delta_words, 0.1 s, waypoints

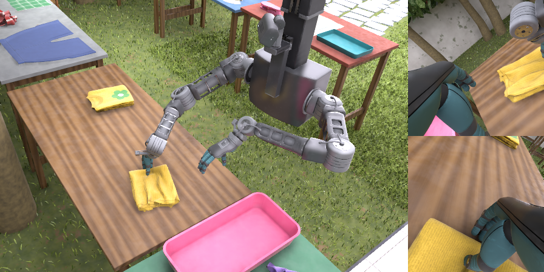R -190 1316 1333, -6 98 -19, -29 16 94, 35, tips 15 22 124, 21 73 125, 4 71 125, -12 73 121. L 105 1113 1170, -15 99 -8, 88 17 44, 96, tips 15 10 124, 21 -104 124, 4 -105 125, -13 -105 121. Base. Camera 1335, 4 63 77, 100 -6 0

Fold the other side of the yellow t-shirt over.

R down 1 tipaway 0 close 3t500505500i500496500m500498501r500495500 L right 1 near 1t500500500i500500500m500500500r500501500 B500500500
